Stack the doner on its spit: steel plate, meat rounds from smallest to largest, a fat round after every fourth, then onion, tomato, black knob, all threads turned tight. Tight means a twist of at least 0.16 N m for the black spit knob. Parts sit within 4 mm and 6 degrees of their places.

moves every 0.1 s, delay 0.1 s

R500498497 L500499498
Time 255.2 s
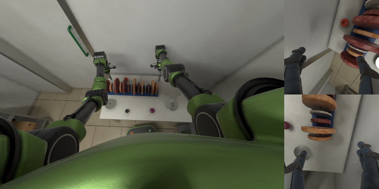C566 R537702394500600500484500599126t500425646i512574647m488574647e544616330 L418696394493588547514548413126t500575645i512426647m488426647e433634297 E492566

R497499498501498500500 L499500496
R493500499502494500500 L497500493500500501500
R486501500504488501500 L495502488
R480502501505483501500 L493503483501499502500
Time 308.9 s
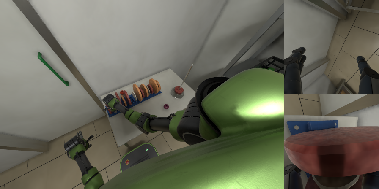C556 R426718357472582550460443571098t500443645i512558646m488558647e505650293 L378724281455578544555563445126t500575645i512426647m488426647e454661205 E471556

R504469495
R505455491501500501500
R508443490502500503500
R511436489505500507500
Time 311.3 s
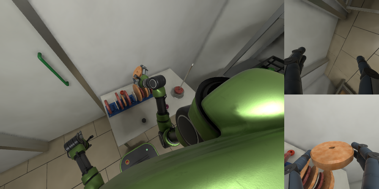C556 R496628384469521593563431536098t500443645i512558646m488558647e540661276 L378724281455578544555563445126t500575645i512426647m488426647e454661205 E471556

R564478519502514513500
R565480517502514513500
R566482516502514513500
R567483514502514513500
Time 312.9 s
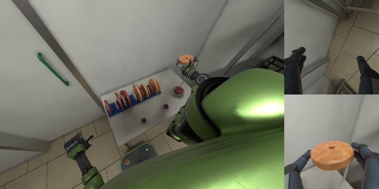C556 R585615403519503598597484481098t500443645i512558646m488558647e553659285 L377724281455578544555563445126t500575645i512426647m488426647e454661205 E471556

R547518515507515514500
R534518513506513511500
R521514508504509507500
R510508504
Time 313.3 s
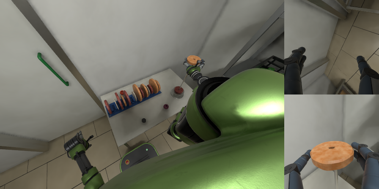C556 R599622408534500594594500466098t500443645i512558646m488558647e554659285 L377724281455578544555563445126t500575645i512426647m488426647e453661205 E471556

hold
hold
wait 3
R499498498
R498498497
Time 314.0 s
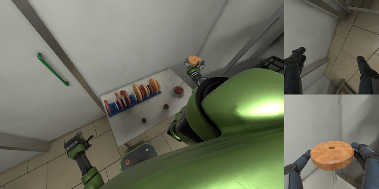C556 R600622408535500594594500465098t500443645i512558646m488558647e554659285 L377724281455578544555563445126t500575645i512426647m488426647e454661205 E471556

hold
hold
hold
hold
R499505497
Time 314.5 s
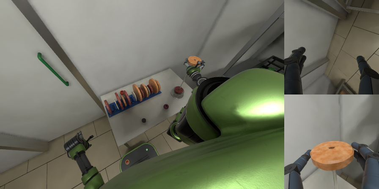C556 R600622408535500594594500465098t500443645i512558646m488558647e553659285 L377724281455578544555563445126t500575645i512426647m488426647e454661205 E471556

R499511495
R499518495
R500522496
R500531498
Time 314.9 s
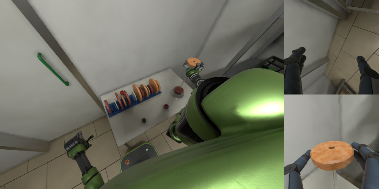C556 R599627407535500594594500465098t500443645i512558646m488558647e552660282 L377724281455578544555563445126t500575645i512426647m488426647e454661205 E471556

R499540498
R499552499
R499560499
R500566498
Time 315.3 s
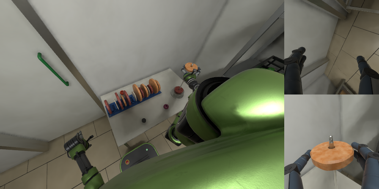C556 R599643407535500594594500465098t500443645i512558646m488558647e549661279 L377724281455578544555563445126t500575645i512426647m488426647e454661205 E471556

R500567498
R500568498
R499568498
R499568499
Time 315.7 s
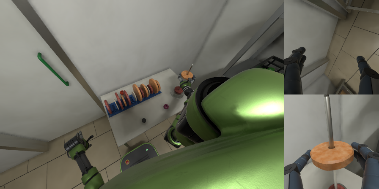C556 R599665407535500594594500465098t500443645i512558646m488558647e548661277 L377724281455578544555563445126t500575645i512426647m488426647e454661205 E471556

R499568499
R500568499
R500567498
R500563498
